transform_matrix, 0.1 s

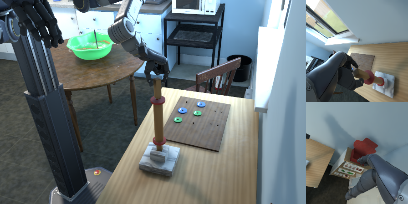R 487 -342 718, 0 0 -100, 100 0 0, 96, tips 15 -12 123, 21 106 124, 4 106 125, -13 107 122, -28 104 102. L 550 43 422, 1 -1 -100, -53 -85 0, 22, tips 15 -21 124, 15 -73 126, 6 -43 74, -10 -40 66, -22 -40 59. Base. Camera 1034 -708 933, -46 69 -56, 84 54 -4
right matrix: 0.000 1.000 -0.002 0.487 1.000 0.000 0.002 -0.342 0.002 -0.002 -1.000 0.718; gripper: 0.096; thumb: 0.015 -0.012 0.123; index: 0.021 0.106 0.124; middle: 0.004 0.106 0.125; ring: -0.013 0.107 0.122; little: -0.028 0.104 0.102
left matrix: 0.847 -0.532 0.007 0.550 -0.532 -0.847 -0.005 0.043 0.009 0.001 -1.000 0.422; gripper: 0.022; thumb: 0.015 -0.021 0.124; index: 0.015 -0.073 0.126; middle: 0.006 -0.043 0.074; ring: -0.010 -0.040 0.066; little: -0.022 -0.040 0.059
base: 0.000 0.000 0.000

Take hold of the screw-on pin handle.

right matrix: 0.000 1.000 -0.003 0.486 1.000 0.000 0.002 -0.341 0.002 -0.003 -1.000 0.718
left matrix: 0.879 -0.477 -0.004 0.548 -0.477 -0.879 -0.003 0.044 -0.002 0.004 -1.000 0.421; index: 0.015 -0.072 0.126; middle: 0.006 -0.044 0.074; little: -0.021 -0.040 0.059
